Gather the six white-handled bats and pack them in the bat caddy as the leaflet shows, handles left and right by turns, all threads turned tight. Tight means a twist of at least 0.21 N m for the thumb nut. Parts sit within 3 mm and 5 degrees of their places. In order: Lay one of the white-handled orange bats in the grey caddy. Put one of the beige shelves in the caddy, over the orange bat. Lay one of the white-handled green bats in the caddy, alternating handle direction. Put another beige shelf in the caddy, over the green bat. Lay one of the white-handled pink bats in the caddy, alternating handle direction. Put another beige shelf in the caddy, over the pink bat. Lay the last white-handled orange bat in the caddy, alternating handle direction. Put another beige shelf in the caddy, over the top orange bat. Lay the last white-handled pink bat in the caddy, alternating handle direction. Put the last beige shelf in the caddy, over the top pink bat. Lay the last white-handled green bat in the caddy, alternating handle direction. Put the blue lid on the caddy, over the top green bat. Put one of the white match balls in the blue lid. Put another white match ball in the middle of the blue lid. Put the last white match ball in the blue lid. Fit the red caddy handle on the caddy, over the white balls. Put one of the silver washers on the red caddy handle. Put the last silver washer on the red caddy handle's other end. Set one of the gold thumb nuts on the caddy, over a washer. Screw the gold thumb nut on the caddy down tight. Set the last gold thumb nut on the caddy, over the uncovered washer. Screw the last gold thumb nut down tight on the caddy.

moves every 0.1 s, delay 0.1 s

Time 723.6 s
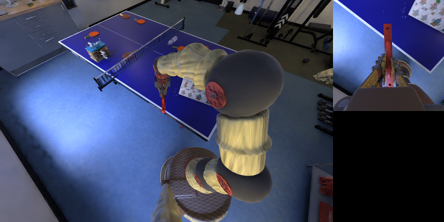C560 R493662376499599516600500505013e532539282 E497560

B520569484
B521570483
B521572483
B521572483
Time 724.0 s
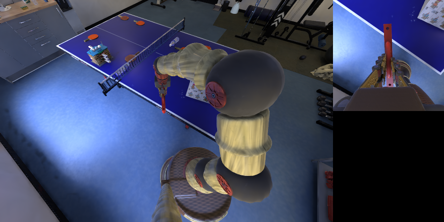C560 R494662376499599516600500505013e532539282 E497560

B522572483
B522572484
B521572484
B521572483
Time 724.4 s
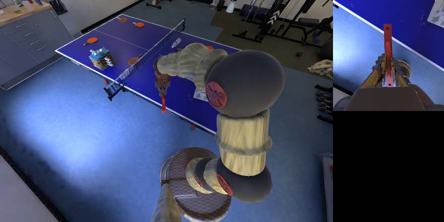C560 R494662376499599516600500505013e533539282 E497560

B521571483
B521569484
B520567485
B519565485
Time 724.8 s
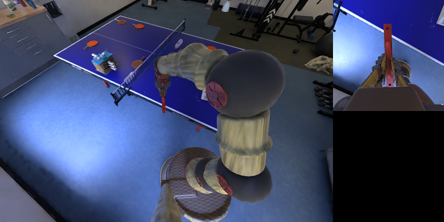C560 R494662376499599516600500505013e533539282 E497560

B518563485
B518561486
B517558487
B516554488
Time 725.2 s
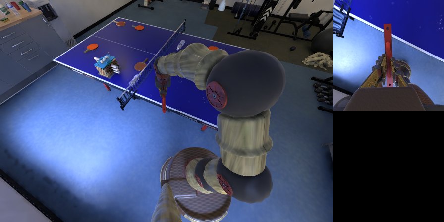C560 R494662375499599516600500505013e533539282 E497560

B515551488
B514548489
B513544490
B512540491
